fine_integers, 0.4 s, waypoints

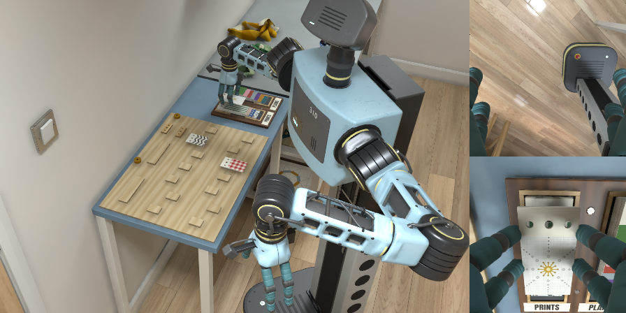R 91 -645 69, -1 0 -100, -64 -77 1, 45, tips 19 -30 131, 19 32 131, -19 31 131, -19 -30 131. L 384 369 397, 0 0 -100, 0 -100 0, 112, tips 19 66 131, 19 -66 131, -19 -66 131, -19 66 131. Base. Camera 676 936 1288, -27 -69 -67, -94 35 2
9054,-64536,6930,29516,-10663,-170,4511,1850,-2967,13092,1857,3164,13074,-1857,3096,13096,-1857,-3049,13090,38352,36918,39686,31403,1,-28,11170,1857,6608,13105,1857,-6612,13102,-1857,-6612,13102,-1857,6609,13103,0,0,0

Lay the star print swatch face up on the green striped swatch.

8927,-64562,6622,29429,-10697,-195,3050,1850,-1692,12798,1857,1132,12538,-1857,979,12544,-1857,-1123,12619,38359,36944,39676,31406,0,-21,11170,1857,6608,13105,1857,-6612,13102,-1857,-6612,13102,-1857,6609,13103,-1,15,4
